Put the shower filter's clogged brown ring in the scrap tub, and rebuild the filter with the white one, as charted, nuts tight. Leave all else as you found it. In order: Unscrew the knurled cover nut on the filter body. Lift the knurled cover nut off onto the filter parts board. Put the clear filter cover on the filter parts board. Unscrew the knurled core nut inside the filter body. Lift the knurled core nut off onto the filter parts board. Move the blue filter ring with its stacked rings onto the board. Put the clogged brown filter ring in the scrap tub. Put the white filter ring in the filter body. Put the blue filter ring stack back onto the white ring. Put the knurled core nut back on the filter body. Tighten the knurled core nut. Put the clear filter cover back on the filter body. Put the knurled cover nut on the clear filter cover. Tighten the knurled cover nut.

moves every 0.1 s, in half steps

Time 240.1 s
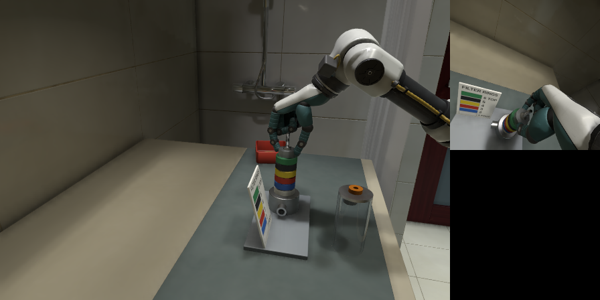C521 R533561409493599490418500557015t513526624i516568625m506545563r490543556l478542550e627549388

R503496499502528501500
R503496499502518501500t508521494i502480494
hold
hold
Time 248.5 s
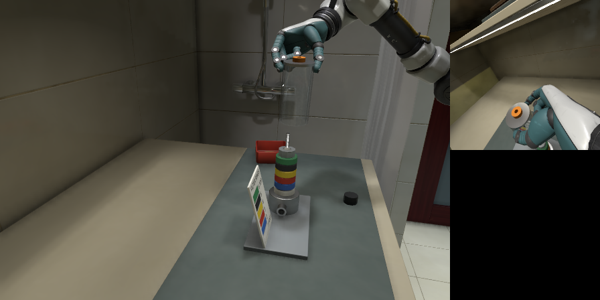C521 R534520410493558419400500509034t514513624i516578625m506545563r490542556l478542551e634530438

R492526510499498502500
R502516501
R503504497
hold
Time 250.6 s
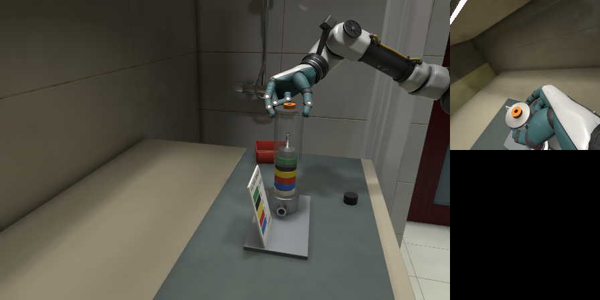C521 R532544412494556417400502508034t516513624i515578625m506545563r490543556l478542551e637536434

R503550497
R503538499
R503518499
hold
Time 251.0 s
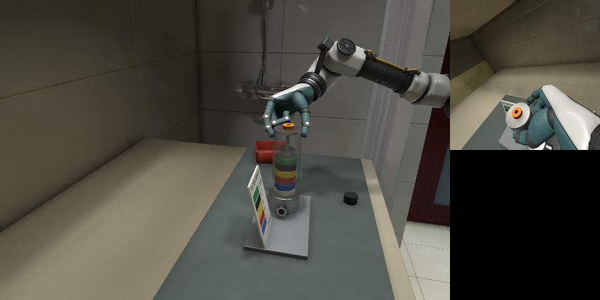C521 R532553412494556417400502508034t514513624i514578625m506545563r490543556l478542551e638538432

R503496497
hold
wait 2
R501496496
R499498496
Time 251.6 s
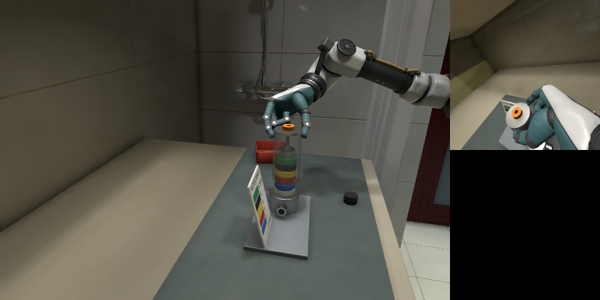C521 R532553412494556417400502508034t514513624i514578625m506545563r490543556l478542551e638538432

R501502496
R503506499
R503508499
R503508499
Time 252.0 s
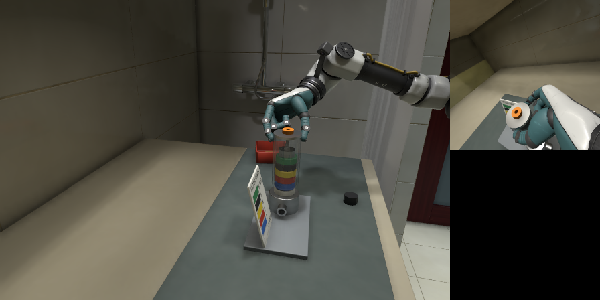C521 R532555412494556417400502508034t514512624i514578625m506545563r490543556l478542551e638539431

R503508499
R503508499
R501510496
R501510496
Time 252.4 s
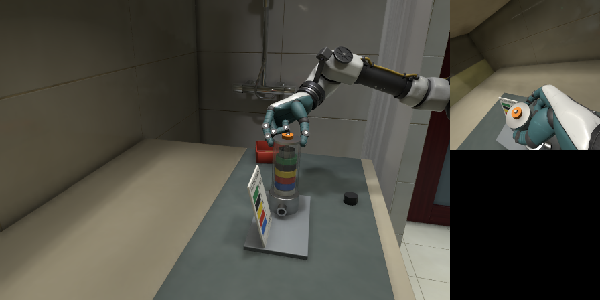C521 R532558412494556417400502508034t514512625i515577625m506545563r490543556l478542551e638539431

R503508499
R503506499
hold
hold
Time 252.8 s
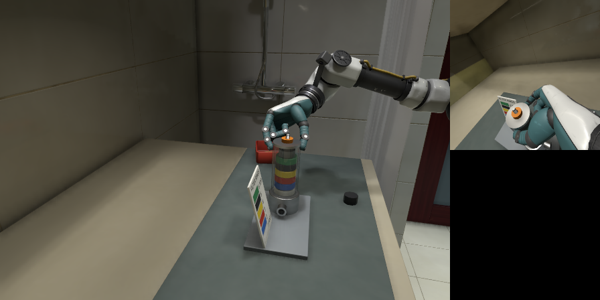C521 R532560412494556417400502509034t514512625i515577625m506545563r490543556l478542551e638540430

hold
R503496497t500509499i501491499
Rt500499500i500499500
Rt500498500i500502500
R502496501t500496500i500504500
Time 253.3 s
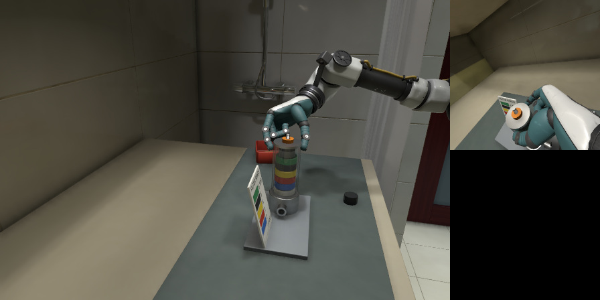C521 R532560412494556417400502509037t514510624i514579625m506545563r490543556l478542551e638540430

R503488511t501491500i500512500m500499503r500499502l500499501
R504476527t501491500i500511500m500500506r501497503l501497503
R506466544t501496500m500500506r500498506l500498504
R508462553504498501500i501502500m500500506r500499504l501498506
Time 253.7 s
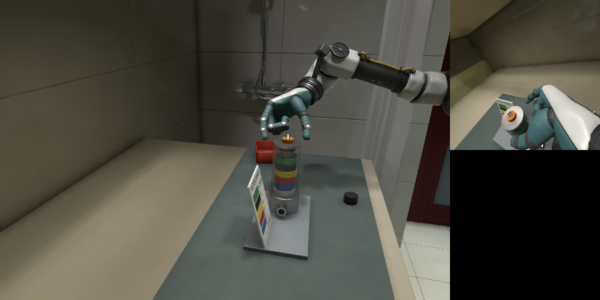C521 R533555419494556417400502508050t515502625i514590625m506544569r490540560l478540554e637537434

R515472549514492503500m500499505r500500503
R524484535524486504500t500501500m500499504r500500502l501500504
R534502518530484506500m500500503r500500502
R542516506532482506500r500500502
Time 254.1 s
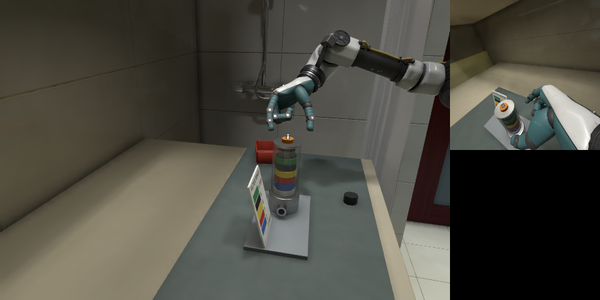C521 R538555426500569428400498499048t515503624i515590626m506544574r490540563l479539558e639533439

R549528498532480506500m500500501r500500502l500500501
R555534493532482506500r500500502
R557540487532482506500r500500502
R558544484532482506500
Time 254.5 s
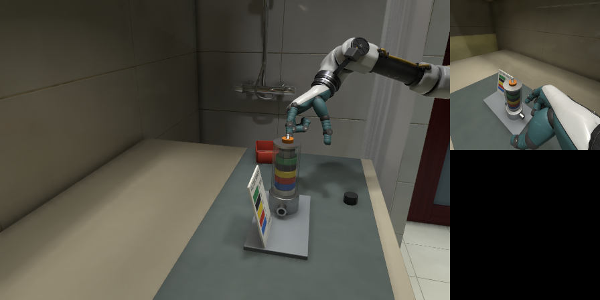C521 R550564426505585447401496484048t515503624i515590626m506543574r490540566l478539559e648535442

R559548480532482506500
R560552478532480506500
R563554477532480506500
R563554475532482506500
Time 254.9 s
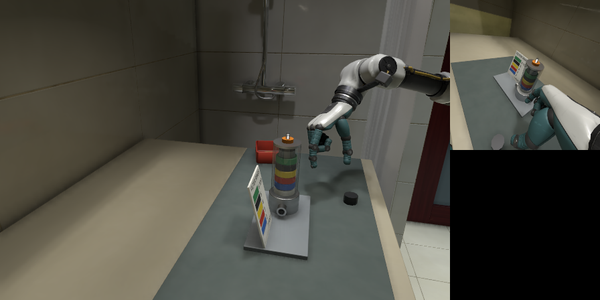C521 R563576422506595469405496470048t515503624i515590626m506543574r490540566l478539559e660538443

R561554474530484506500
R554550476528484505500
R542538482522488503500
R530526487516490503500
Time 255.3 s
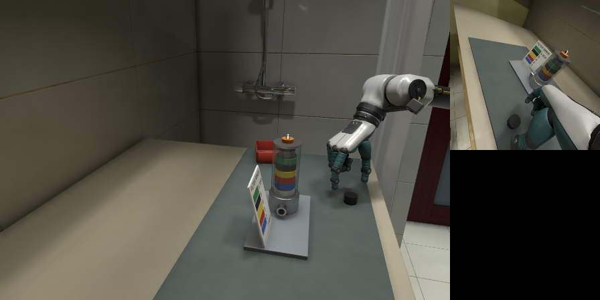C521 R573586419505599487408499460048t515503624i515590626m506543574r490540566l478539559e671543439

R513512492
hold
hold
hold
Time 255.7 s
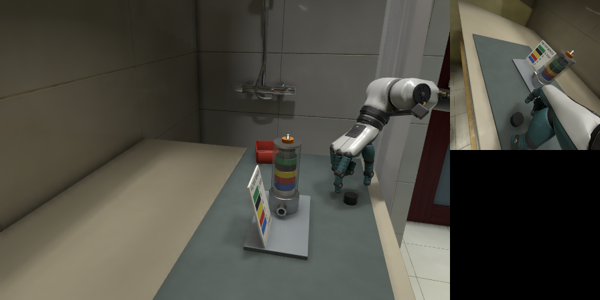C521 R574587419505599489409500459048t515503624i515590626m506543574r490540566l478539559e673544438

R501496498
hold
R501504498t500511500i500489500
R499520497
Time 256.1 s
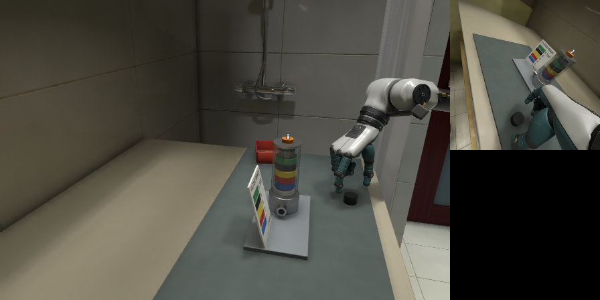C521 R574588419505599489409500459041t515508625i515585626m506543574r490540566l478539559e673544438

R499530497t500511500i500489500
R501534498t500501500i500499500
R501526498t500506499i500493499m500500498r500500499l501500499
Rt500502500i500497500m499500500r500500501l501500500
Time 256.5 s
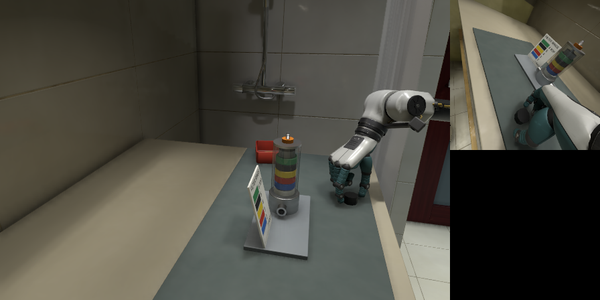C521 R574595419505599489409500459029t515516624i515577625m506544573r490540566l479539559e673548434

Rt500503500m500500501r500500501
Rt500504500i500495500m500500501r500501500
Rt500501500i499500500r500500499
Ri500501500r500500499
hold
R498498499
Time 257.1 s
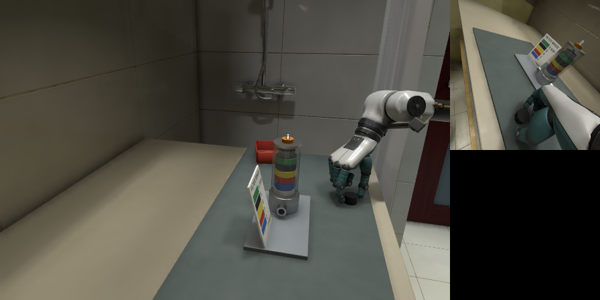C521 R574594419505599489409500459026t515518624i515576626m506543574r490540566l479539559e673548434

Rr500500501
hold
hold
Rt500505500i500495500
hold
